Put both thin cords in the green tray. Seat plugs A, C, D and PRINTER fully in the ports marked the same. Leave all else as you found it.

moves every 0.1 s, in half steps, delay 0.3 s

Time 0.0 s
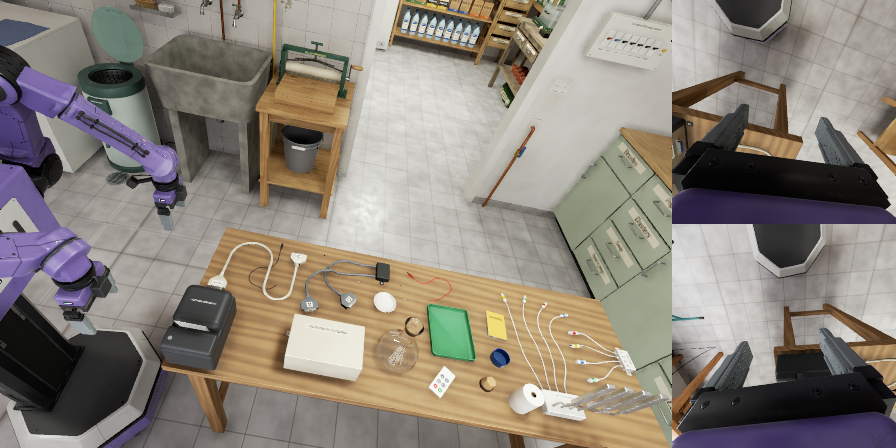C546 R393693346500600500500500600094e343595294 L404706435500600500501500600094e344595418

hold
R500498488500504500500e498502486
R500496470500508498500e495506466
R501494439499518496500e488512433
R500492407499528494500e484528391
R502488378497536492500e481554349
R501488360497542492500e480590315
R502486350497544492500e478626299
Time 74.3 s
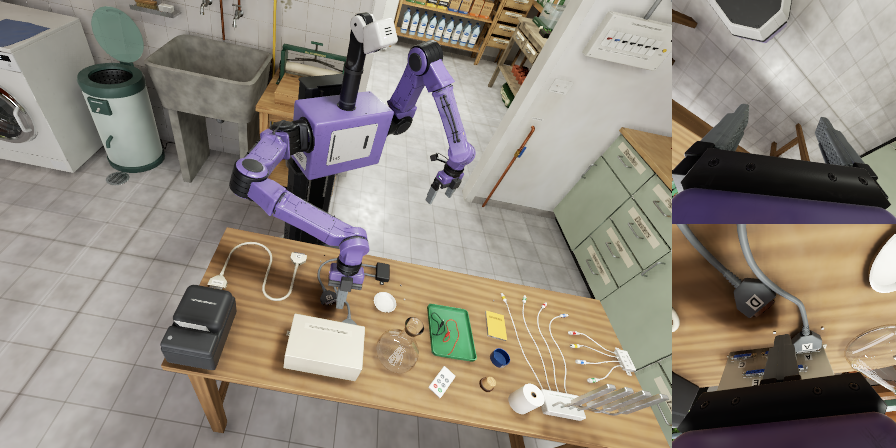C546 R537721377497594466600500492000e464653431 L633706496500600500587500550094e588595539

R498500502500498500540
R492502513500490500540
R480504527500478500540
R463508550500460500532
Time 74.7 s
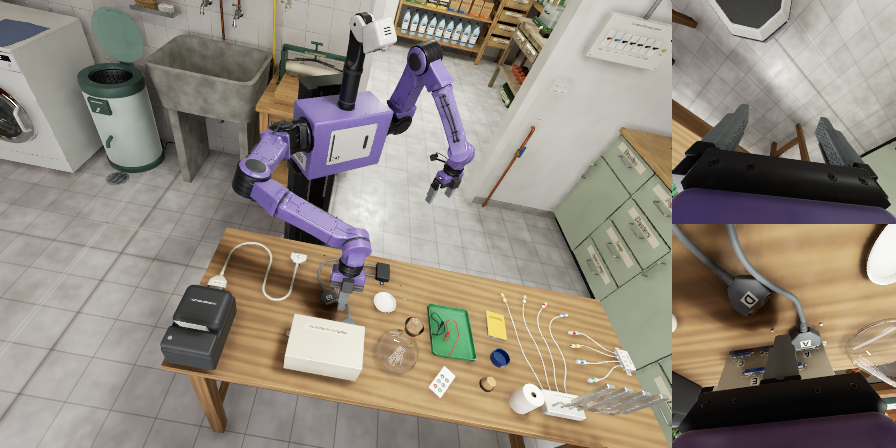C546 R538721376497594466600500490000e465653430 L633706496500600500587500550094e588595539

R450510570500444500500
R440512586500434500500
R439512590500432500500e384532552
R447510581500442500500
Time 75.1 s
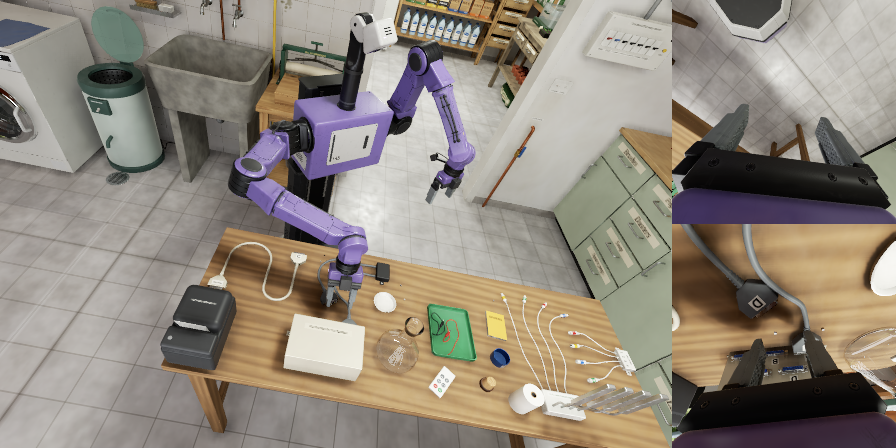C546 R536721379500594466600500499063e460653431 L633706496500600500587500550094e588595539

R461508562500454500500
R476506540502470500500
R487504520
hold
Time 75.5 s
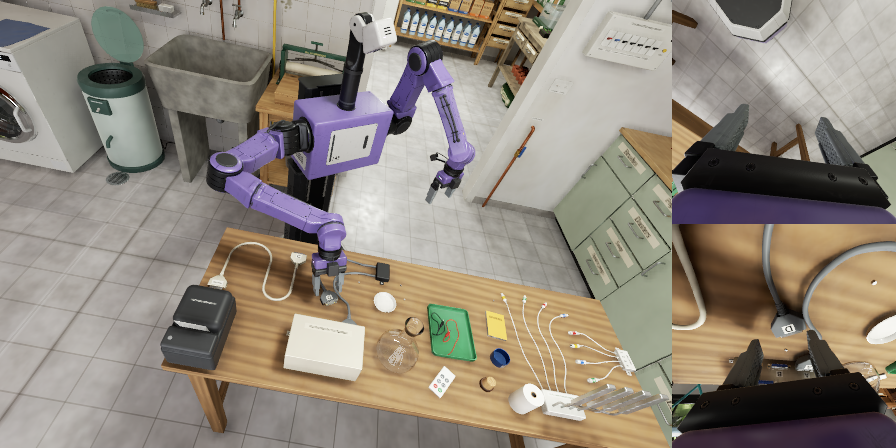C546 R527723392511594467595500532063e443657438 L633706496500600500587500550094e588595539

hold
hold
hold
R493514505500504500500
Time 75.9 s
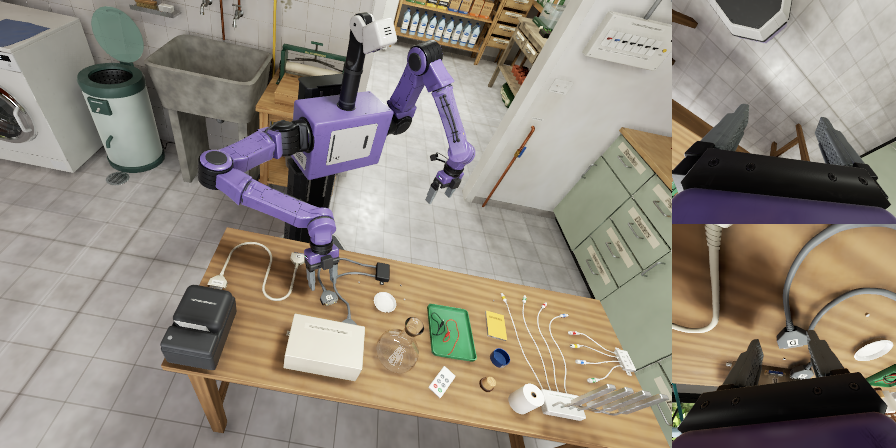C546 R524723396515594469590500544063e438659442 L633706496500600500587500550094e588595539

R487528508498506500500
R485546508
R486554504500504500500
R479544495500508500500
R468530487500512500500
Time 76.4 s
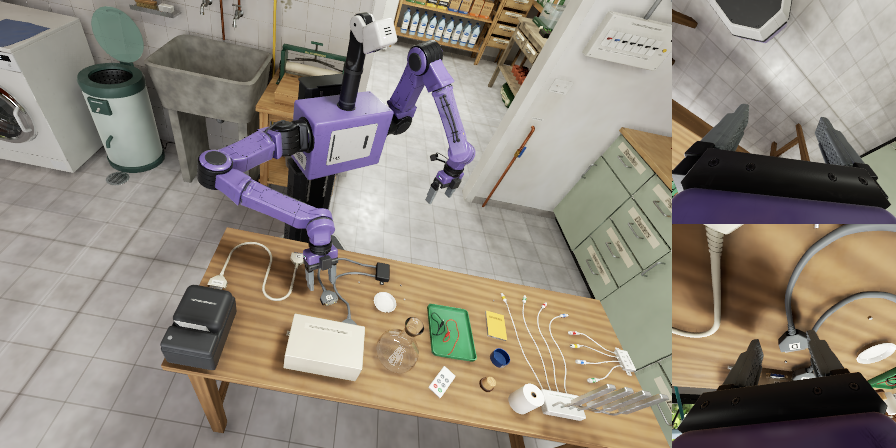C546 R523726397515594469591500542063e437659442 L633706496500600500587500550094e588595539

R455516481500516500500
R453506481500516500500
R474502490500514500500
R503500504
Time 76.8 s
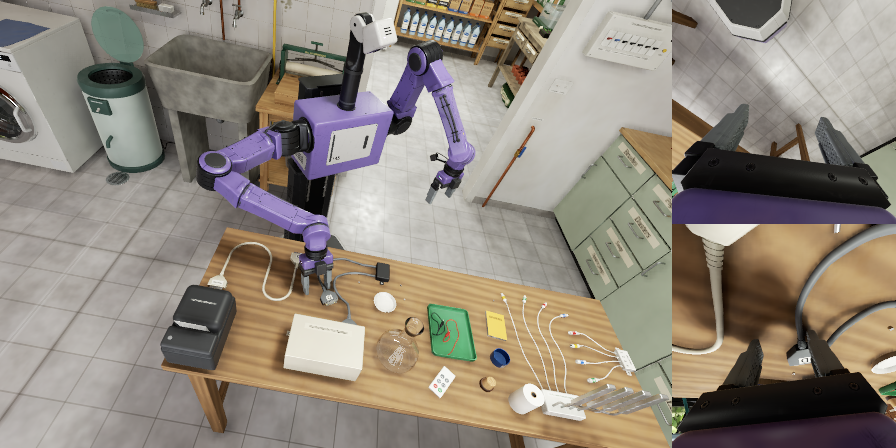C546 R519732396513594468592500539063e436661443 L633706496500600500587500550094e588595539

R528500514
R541500518
R535500515
hold
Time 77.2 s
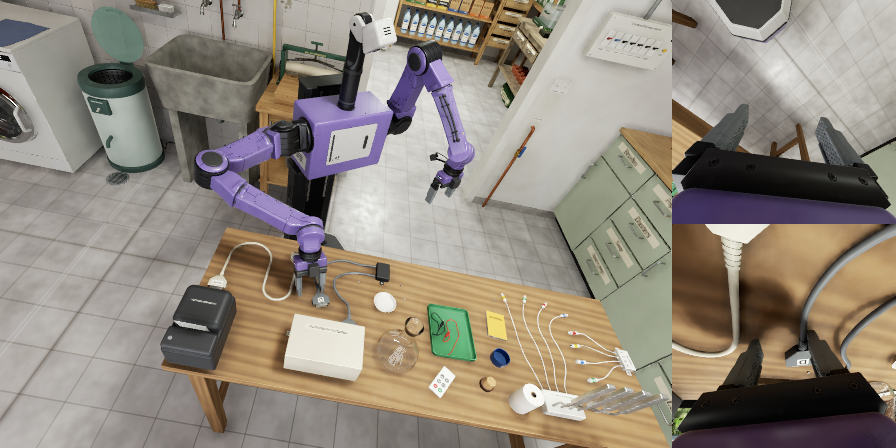C546 R516733395511594468595500532063e434661445 L633706496500600500587500550094e588595539

hold
hold
hold
hold
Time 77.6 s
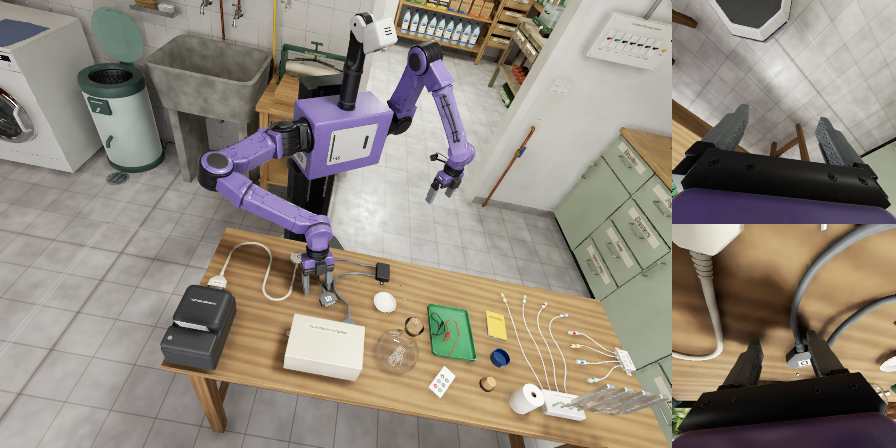C546 R521733397511594467595500532063e438660442 L633706496500600500587500550094e588595539

R514500498500492500500
R523500494500484500500
R532500487500480500500e524500484
R533500479500484500500e528504482
R528500472500490500500
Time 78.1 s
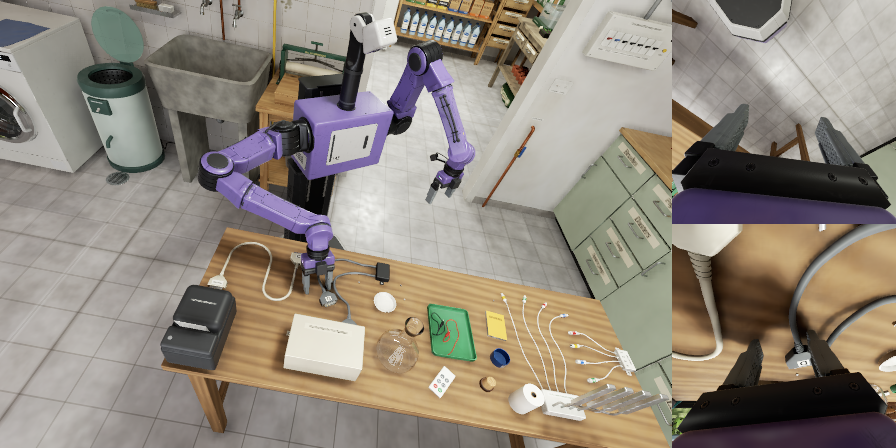C546 R521733397511594467595500532063e438660442 L633706496500600500587500550094e588595539

R525500464
R521502463
R519502465
R514500474
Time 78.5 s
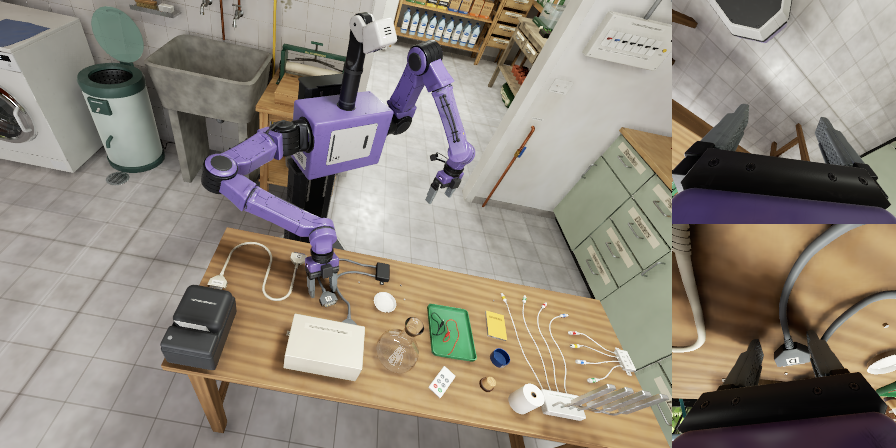C546 R525733395514594469592500540062e441660439 L633706496500600500587500550094e588595539

R508500485
hold
hold
hold
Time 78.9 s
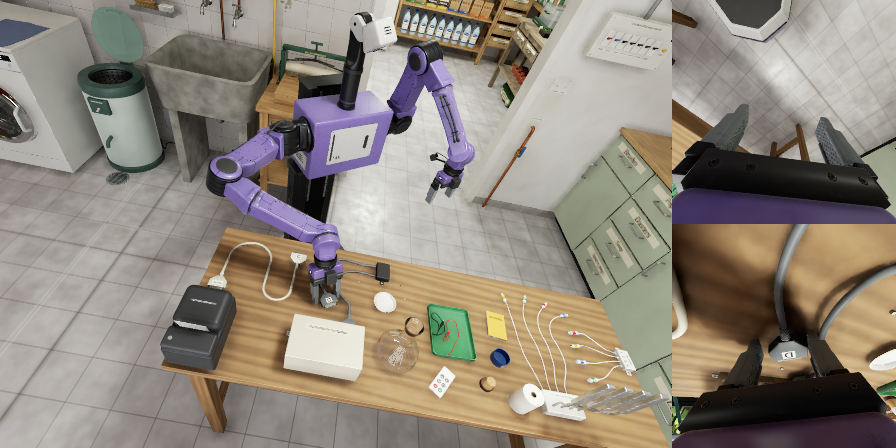C546 R528733390514594469591500541062e445660437 L633706496500600500587500550094e588595539

R505500495
R509500491
hold
hold
hold
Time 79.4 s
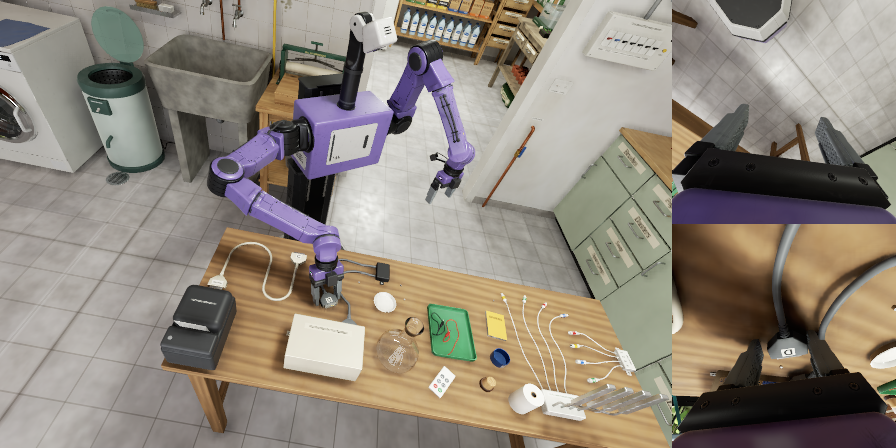C546 R529733389514594469591500541062e446660437 L633706496500600500587500550094e588595539

hold
R502500500500500500460
R502500500500500500460
R502500500500500500460
hold
R500500500500500500460
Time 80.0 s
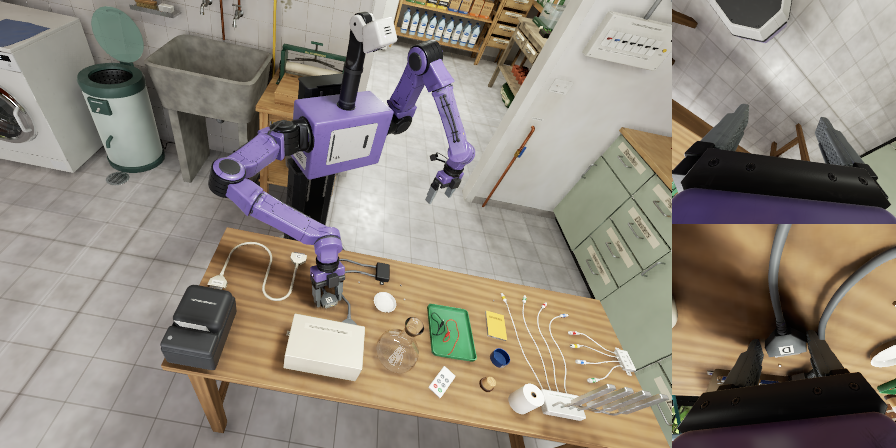C546 R529733388514594469591500541062e447660436 L633706496500600500587500550094e588595539

R500500500500500500490
R500500500500500500490
R500500500500500500490
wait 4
R496484499
R493466495500502500500
R495444493500506500500
R502434488500514500500
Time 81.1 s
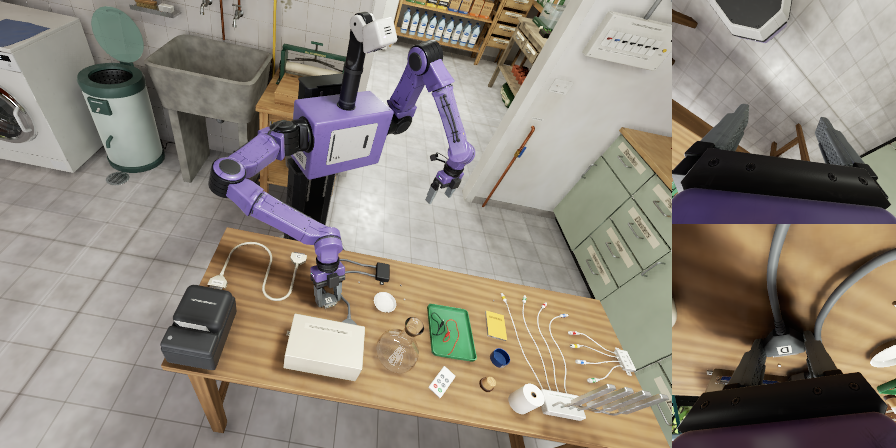C546 R530733388514594469591500542053e447660436 L633706496500600500587500550094e588595539

R518440473500534500500
R534456458500556500500e571476471
R549474446500572500500e600476463
R552484442498578500500e608478466
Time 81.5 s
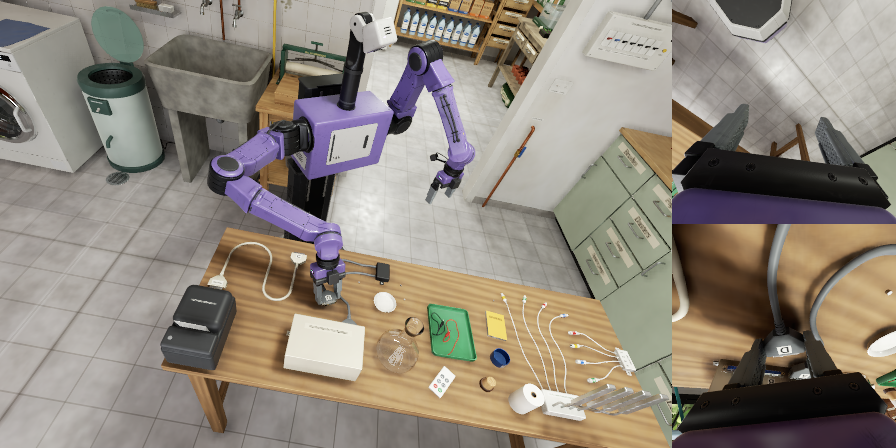C546 R529727387514594469592500539053e446658437 L633706496500600500587500550094e588595539

R544490445498566500500e599482473
R532492455498550500500e576488483
R518494469498530500500
hold
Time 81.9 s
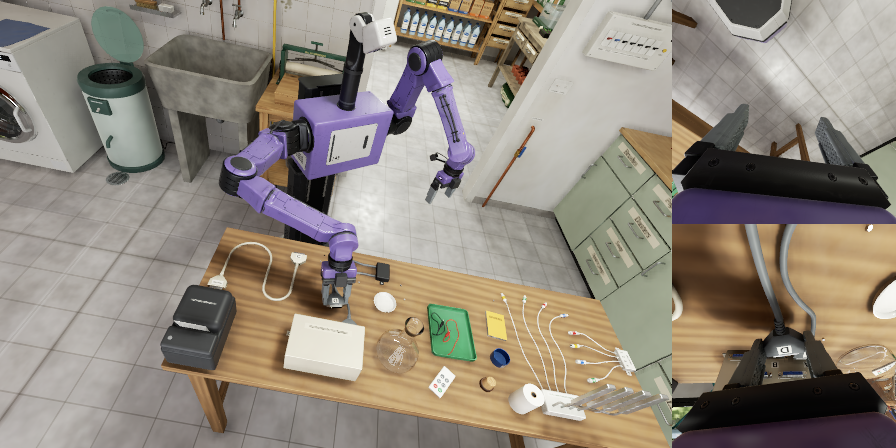C546 R534721380503594467600500509053e458654432 L633706496500600500587500550094e588595539

hold
hold
hold
hold
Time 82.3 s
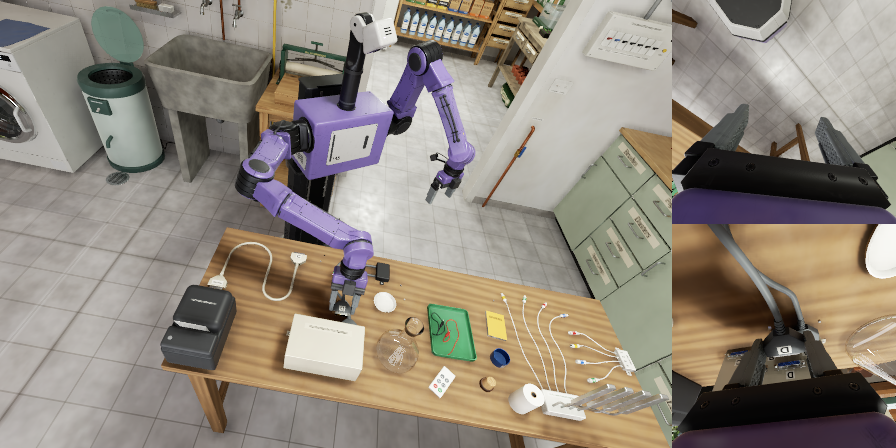C546 R538720374495594466599500488053e467652430 L633706496500600500587500550094e588595539

R499500494
R498500488
R497500482502502498500
R497500478
R496500476
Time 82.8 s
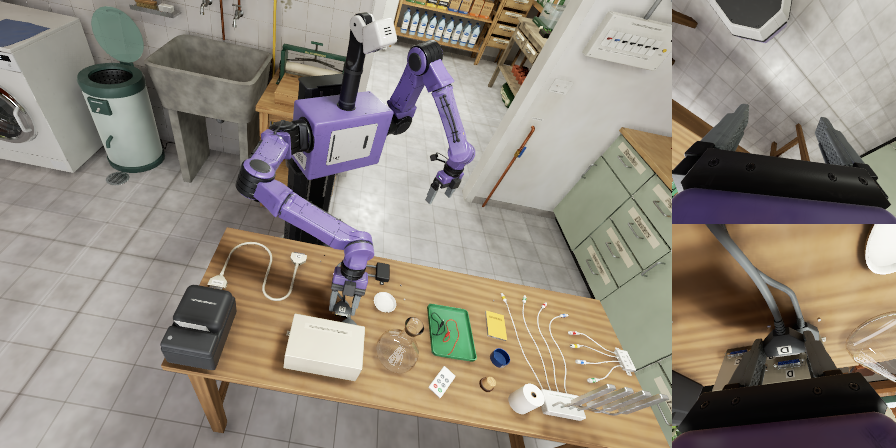C546 R538720374495594466599500487053e468652430 L633706496500600500587500550094e588595539

R497500478
R497500480
R498500484
R498498486
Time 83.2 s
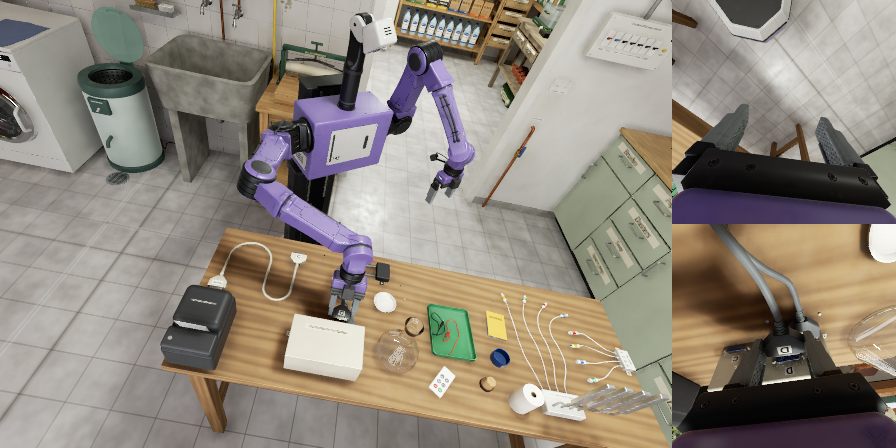C546 R538720370496594466599500487053e469653430 L633706496500600500587500550094e588595539

R498498486498500500500
R498498486
R498500484
R497500480496500501500
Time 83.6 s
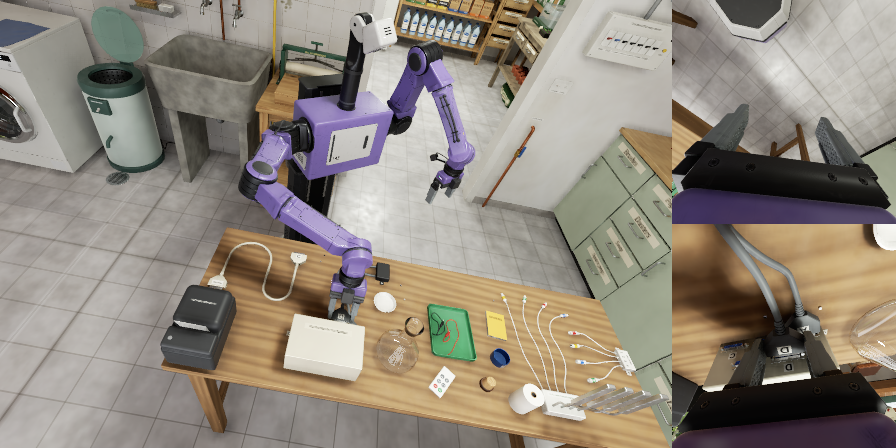C546 R537721368496594466599500487053e469653430 L633706496500600500587500550094e588595539

R496502476
R496502470494502501500
R495502466
hold
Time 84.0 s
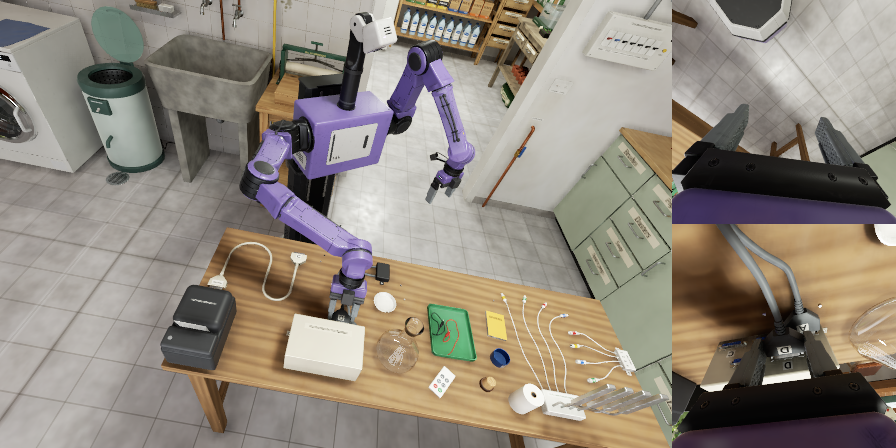C546 R537720367496594466599500487053e470653429 L633706497500600500587500550094e588595539

hold
hold
hold
hold
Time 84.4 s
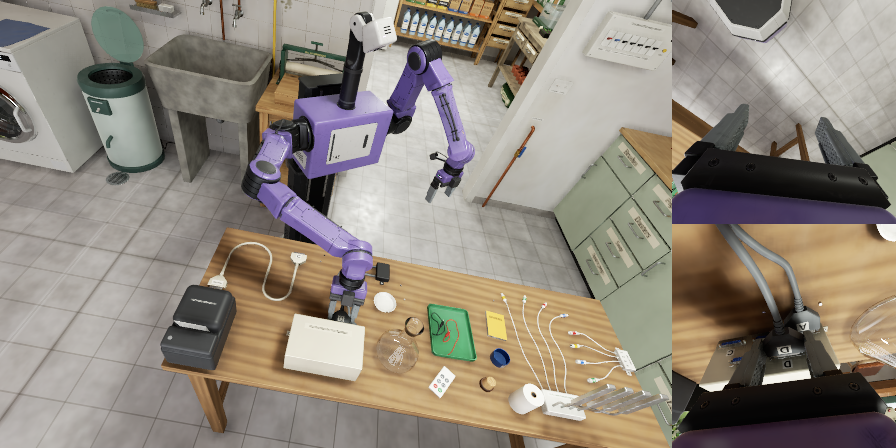C546 R537720366495594466599500487053e471654429 L633706497500600500587500550094e588595539

R497502482
R499502490
R500500498498500500500
R501500506
R501500508e490504501
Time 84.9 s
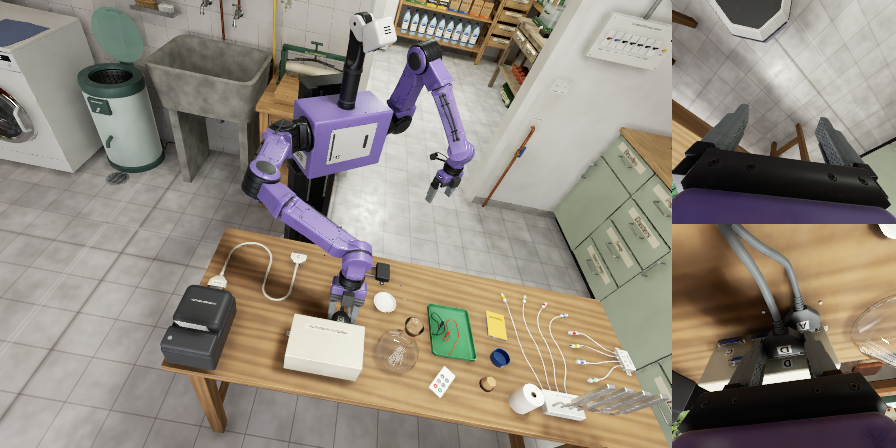C546 R537720366495594466599500487053e472654429 L633706497500600500587500550094e588595539

hold
hold
hold
hold
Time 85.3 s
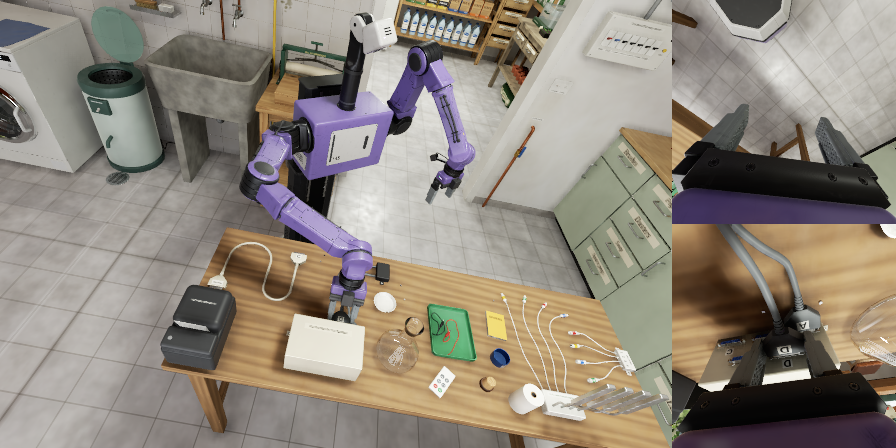C546 R537720366495594465599500487053e470653429 L633706496500600500587500550094e588595539

hold
R501500504502500500511
R500500502
R500500500
R500496498
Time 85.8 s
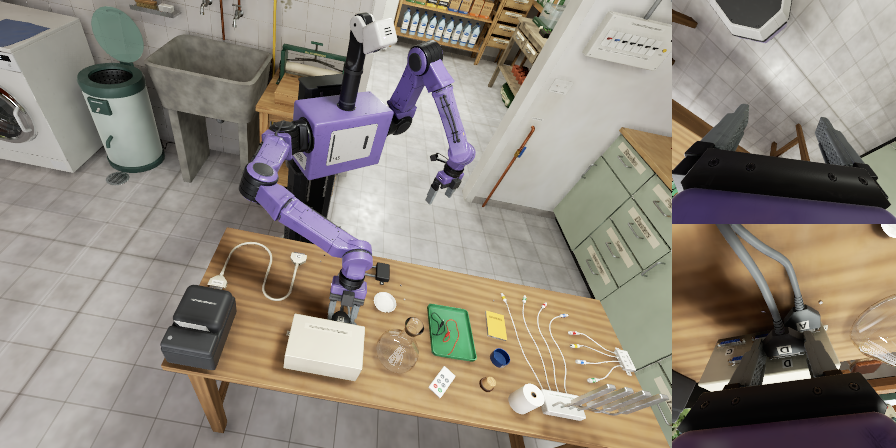C546 R537720366495593465599500487053e470654429 L633706496500600500587500550094e588595539

R501484508
R501470520502496500514
R498458539500480500500
R492454554500460500500
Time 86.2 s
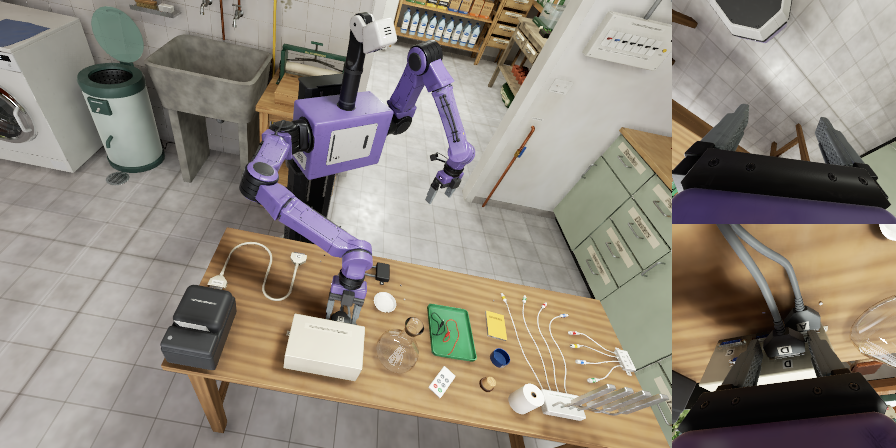C546 R537720366495594465599500487064e470654429 L633706496500600500587500550094e588595539

R483466559500436500500
R475480560502418500500e407516524
R470492559502408500500
R468500559502402500500
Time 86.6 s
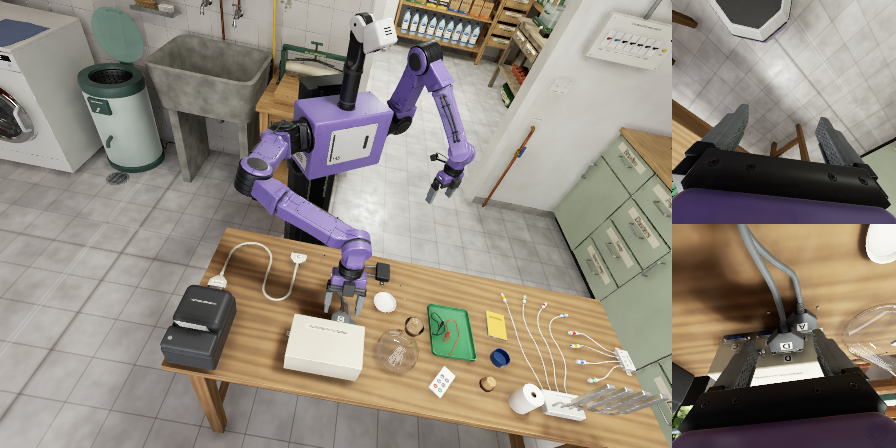C546 R537715371499594465600500498078e466652430 L633706496500600500587500550094e588595539

R466500560500400500500
R467500562500400500500
R465500564500400500500
R465500564500400500500
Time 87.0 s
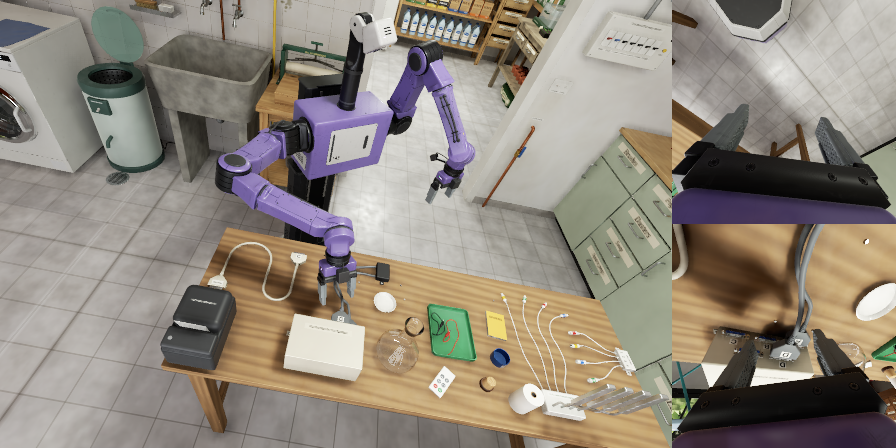C546 R533713380515594469590500543078e452654434 L633706496500600500587500550094e588595539

R465502564500400500500
R465502564502400500500
R463502564502400500500e462522528
R461502566502398500500
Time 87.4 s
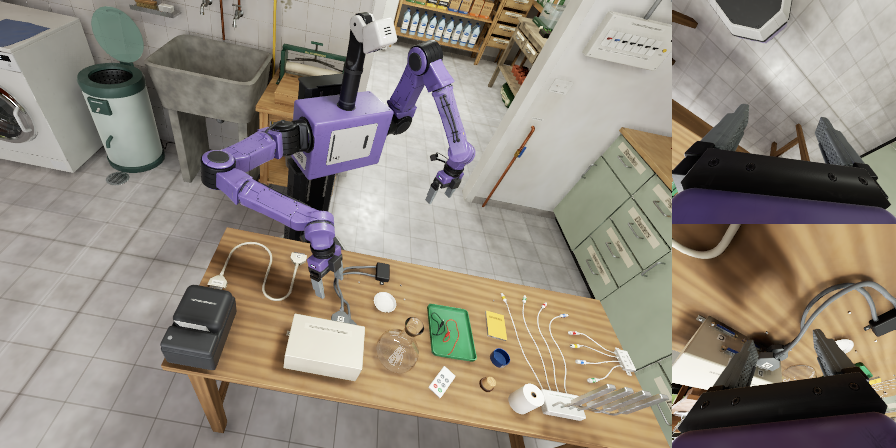C546 R528713389528594480557501582078e440657440 L633706496500600500587500550094e588595539

R461504564502398500500
R459508565500398500500
R459514563500400500500
R459520561500400500500
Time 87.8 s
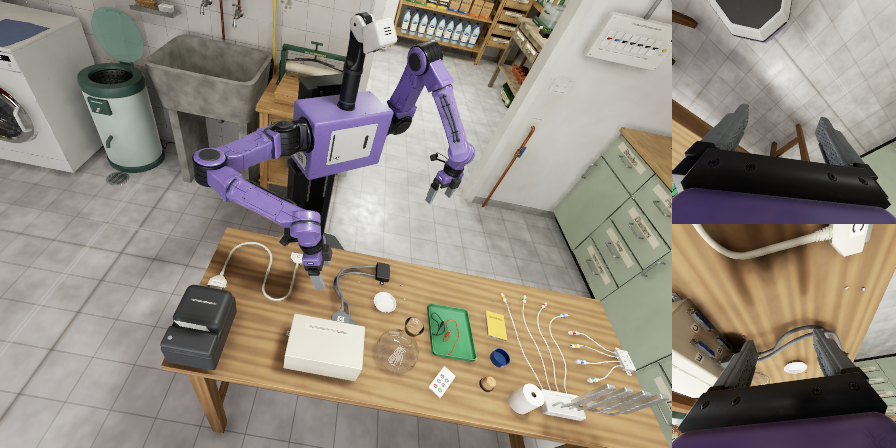C546 R522713399534594496509500600078e433660445 L633706496500600500587500550094e588595539

R458526559502400500500
R458528557502400502500
R458530557502400502500
R458530555502400502500
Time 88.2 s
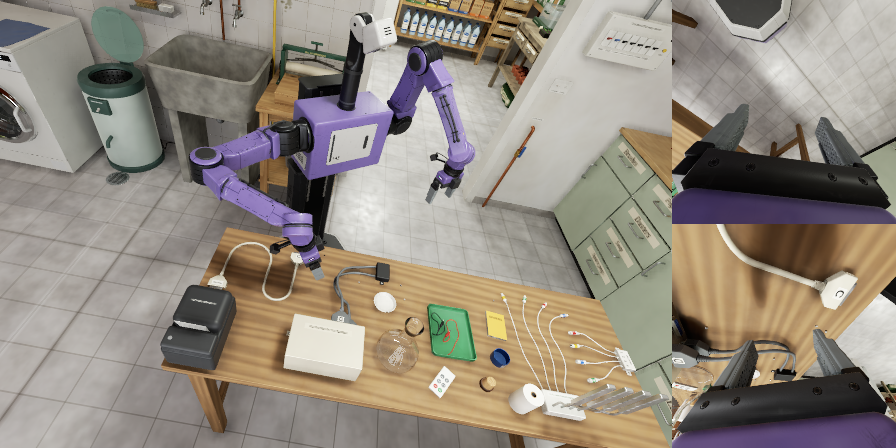C546 R516715408531594513459501591078e430662448 L633706496500600500587500550094e588595539

R458530555500400500500
R457530551500404500500
R462526544500416500500
R469522535502432500500
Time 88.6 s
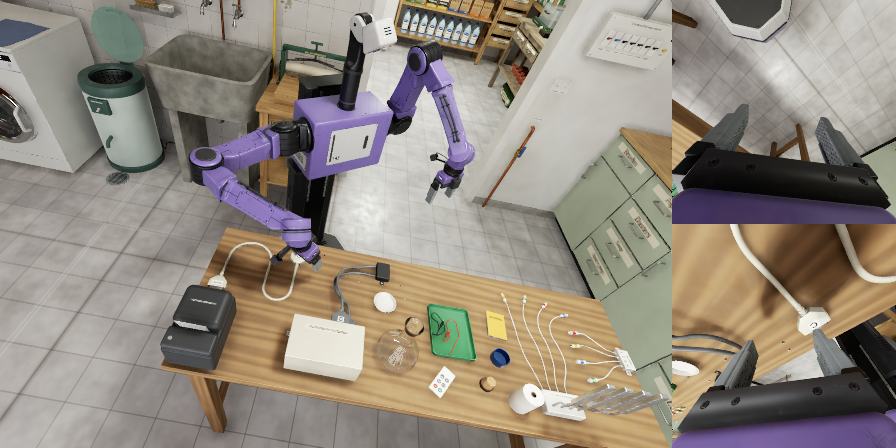C546 R510720417520594527419500559078e430662449 L633706496500600500587500550094e588595539

R481514521502456500500
hold
R497502505
R498500502
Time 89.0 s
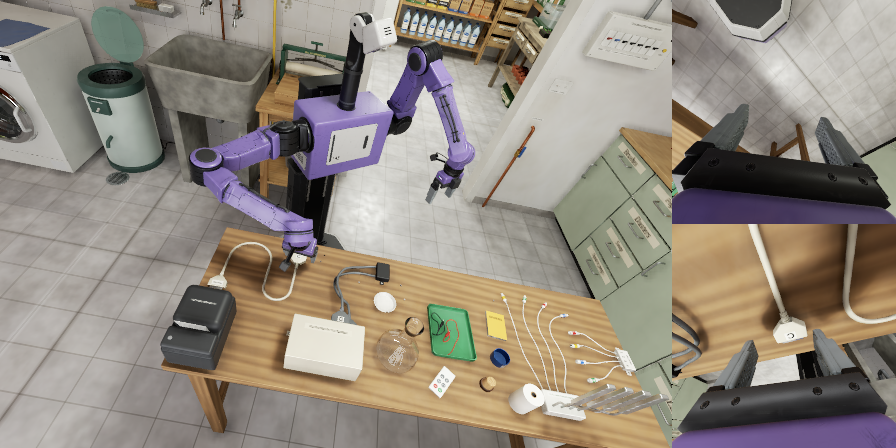C546 R504724423507594533402500519078e430663449 L633706496500600500587500550094e588595539

hold
hold
R499514508498502500490
R500530514
R498542516
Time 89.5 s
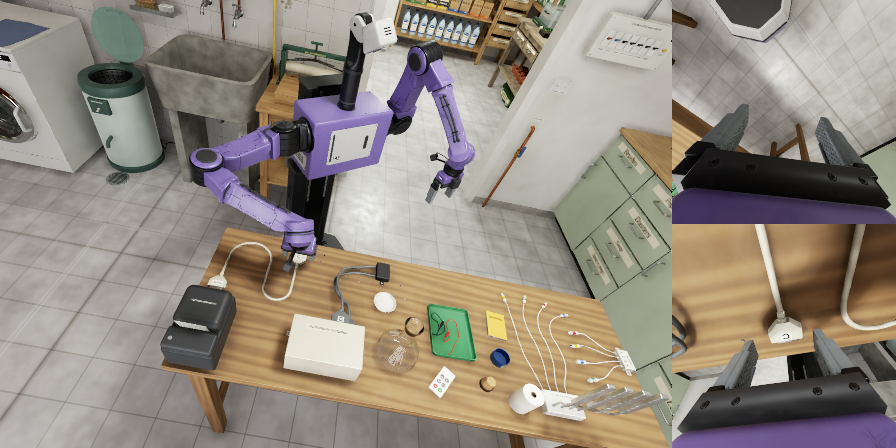C546 R504724424505594534401500512078e430663448 L633706496500600500587500550094e588595539

R500546514500502500500
R499540508
R501528504
R500516502
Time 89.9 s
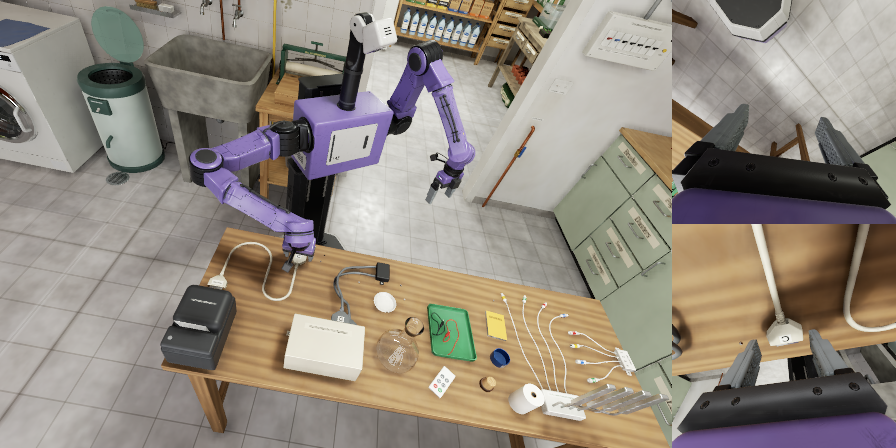C546 R504727426505594534401500513068e429664449 L633706496500600500587500550094e588595539

R500508500
hold
R500502500500500500460
R500500500500500500460
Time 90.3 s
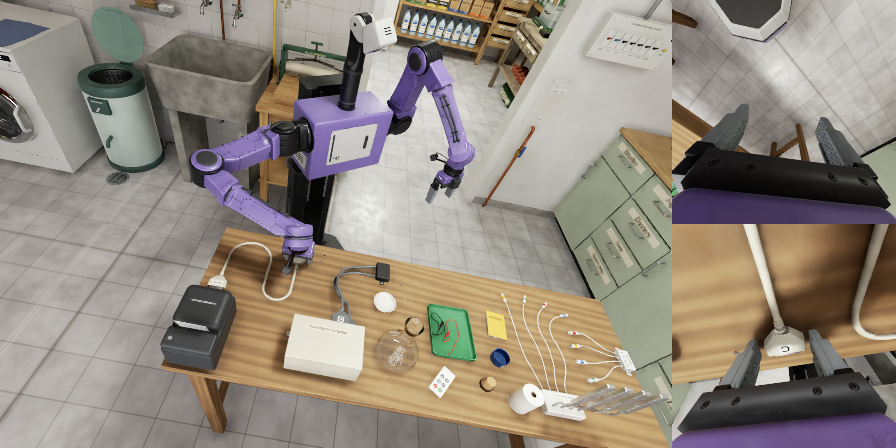C546 R503732427505594534401500514068e429664449 L633706496500600500587500550094e588595539

R500500500500500500460
R500500500500500500490
R500500500500500500490
R500500500500500500490
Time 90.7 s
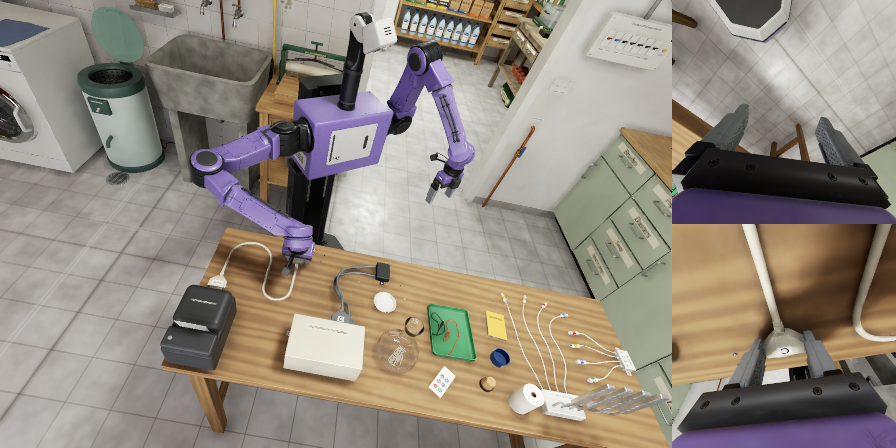C546 R503733427505594534401500514053e429664449 L633706496500600500587500550094e588595539

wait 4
R500482500500502500500
R502466498500506500500
R511458490500526500500
R519464481500548500500
R530476471500568500500
R533488463500582500500e494504503
R536496460500588500500e494504503
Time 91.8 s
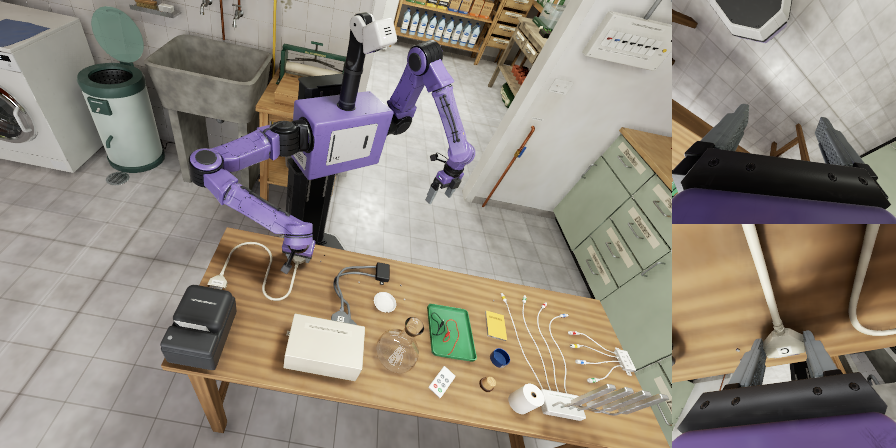C546 R504730426506594533401500517053e429664449 L633706496500600500587500550094e588595539

R536498458500592500500e494506503
R536498458500592500500e494502503
R534498456500592500500e495500505
R534500456498592500500e496500501
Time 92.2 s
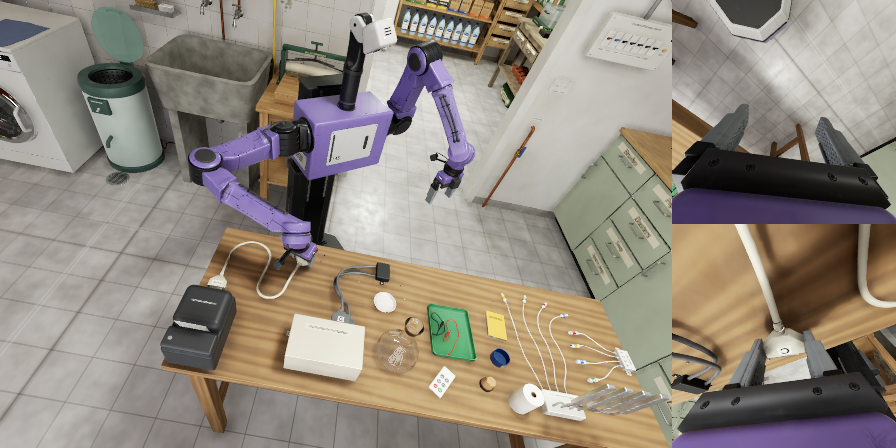C546 R508727421518594529415500552053e428664450 L633706496500600500587500550094e588596539

R532498455498592500500e498500500
R530500455498592500500e498500500
R523498452500592498500e500500500
R515500451500592498500e500500500
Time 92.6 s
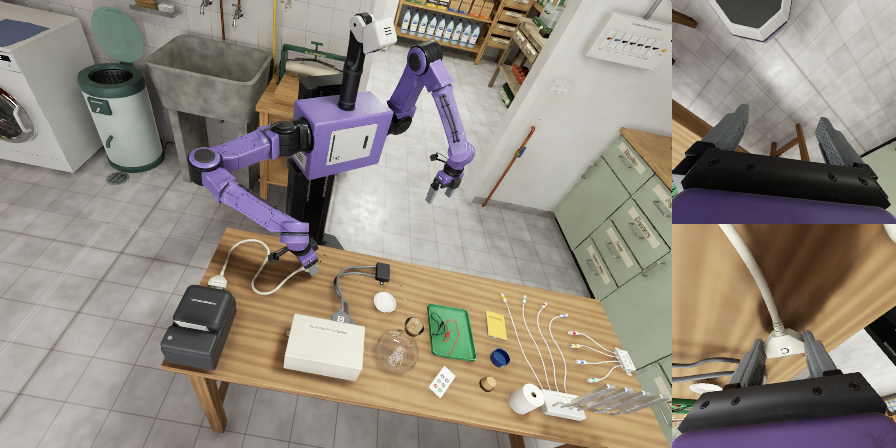C546 R513727415529594518448499585053e428664450 L633706496500600500587500550094e588595539

R508500448500592498500e502500500
R502500447498592500500e502498498
R500498445498592500500e507498491
R498498446498592500500e510498488
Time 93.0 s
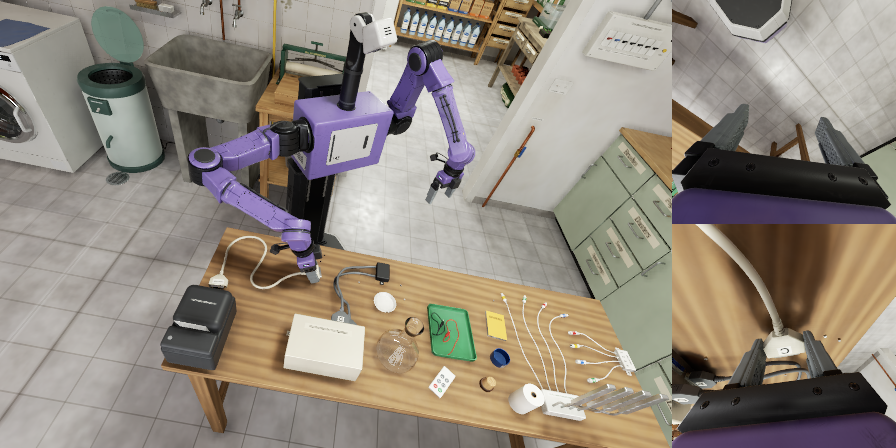C546 R517727408534594503493500600053e428664450 L633706496500600500587500550094e588595539

R498498446500592500500
R496498446500592500500
R496498446500592500500
R494498446498592500500
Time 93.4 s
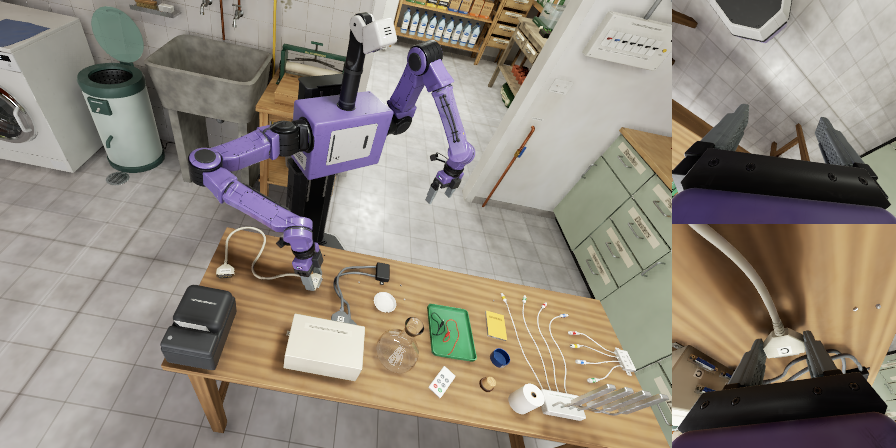C546 R518727400531594487539500592053e429664449 L633706496500600500587500550094e588595539

R494500448498592500500
R493500451498592500500
R493498451498592500500e547492465
R493498451498592500500e548490467
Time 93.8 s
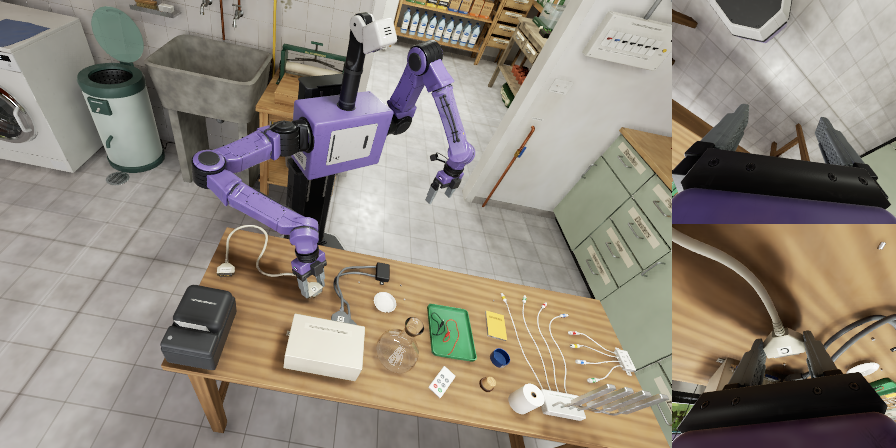C546 R517727392522594474577500564053e432663446 L633706496500600500587500550094e588595539

R493500451500588500500e552492466
R493506455500572500500
R494510460500552500500
R496510472498530500500
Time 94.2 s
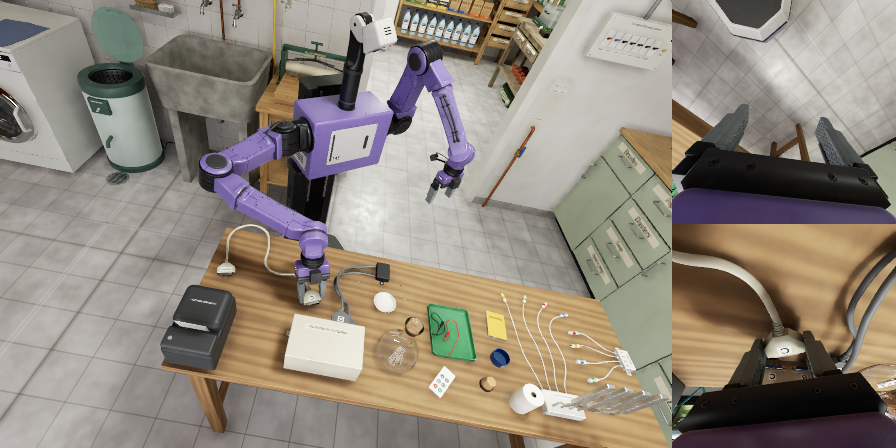C546 R516727384507594467598500522053e439661441 L633706496500600500587500550094e588595539

R498506484498516500500
hold
hold
hold
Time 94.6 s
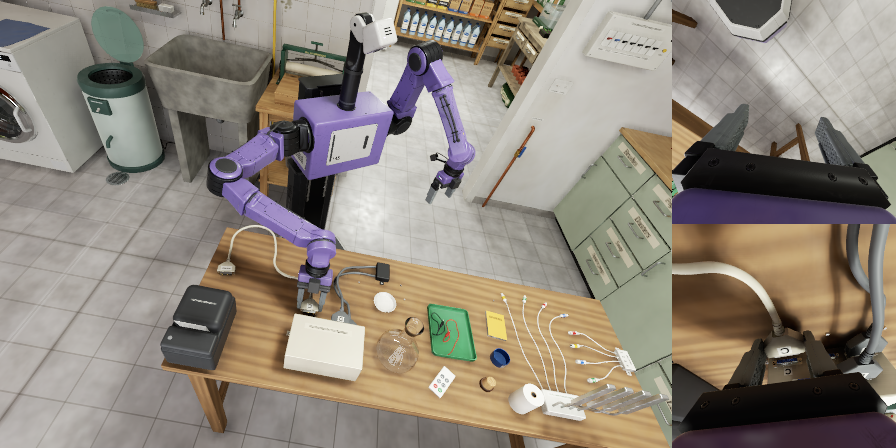C546 R515728378496594466600500490053e445660437 L633706496500600500587500550094e588595539

hold
R497500492
R493500483502500498500
R492502477
R494504475
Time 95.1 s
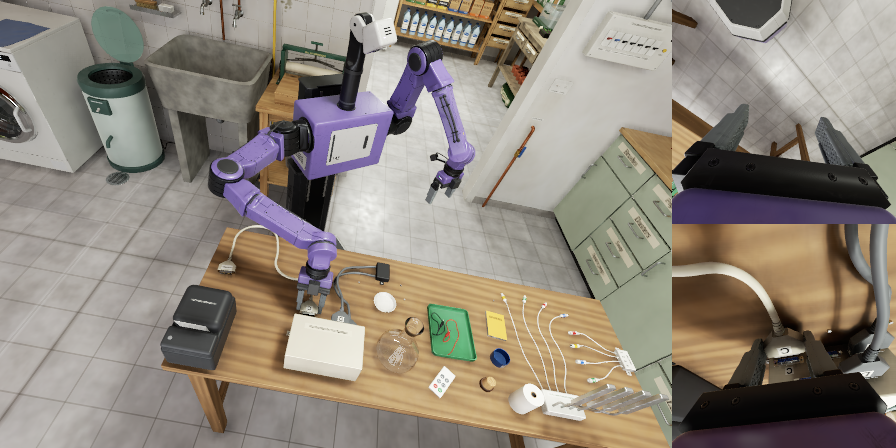C546 R515728377495594466599500487053e446660437 L633706496500600500587500550094e588595539

R496506474
R496508476
R497508480
R498506484
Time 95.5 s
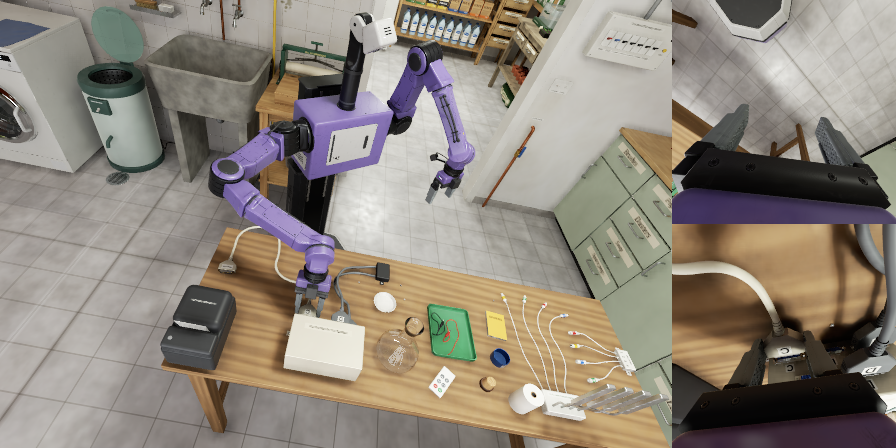C546 R514729374496594467599500487053e446660436 L633706496500600500587500550094e588595539

R498502486
R498500486
R498500484498502500500
R497500480496502501500
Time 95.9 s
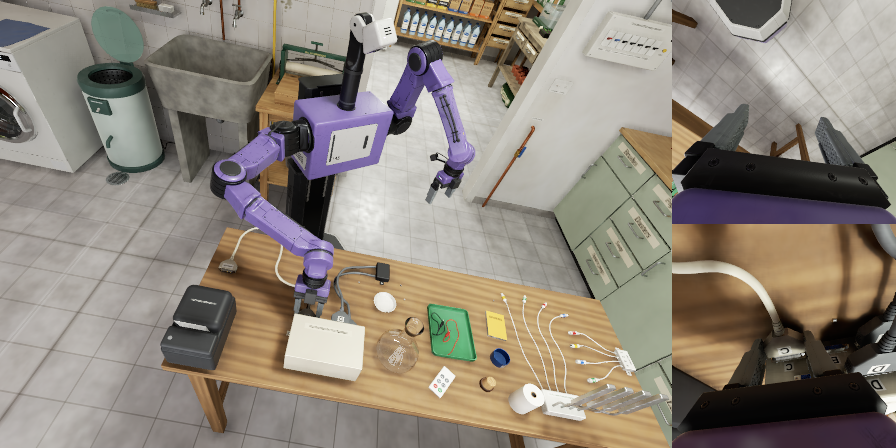C546 R513730371496594467599500487053e448661436 L633706496500600500587500550094e588595539

R496500476
R496502472494500501500
R495502468
R495502464492500501500
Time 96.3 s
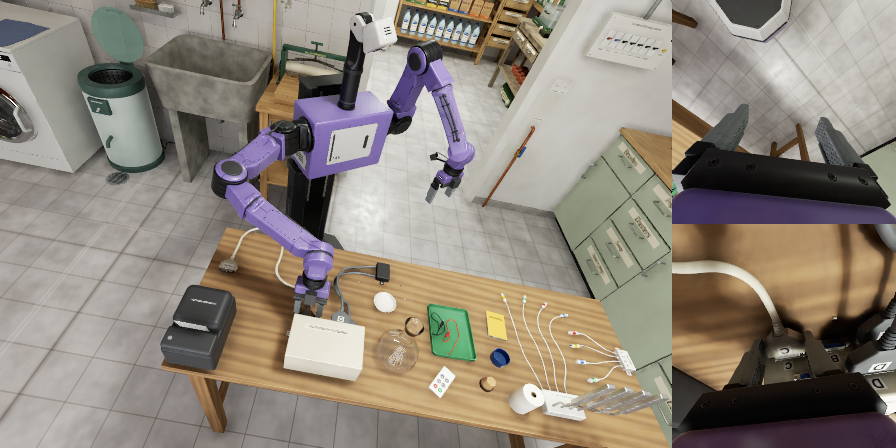C546 R513730370496594467599500487053e449661435 L633706497500600500587500550094e588595539

hold
hold
hold
hold
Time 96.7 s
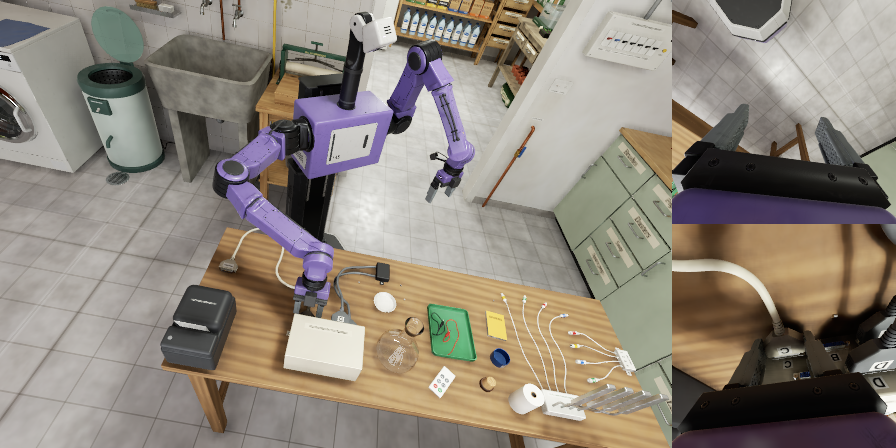C546 R513730369496594467599500488053e449661435 L633706497500600500587500550094e588595539

R495500481494502501500
R496500488496502501500
R498500498
R499500506498502500500
R499500508
hold
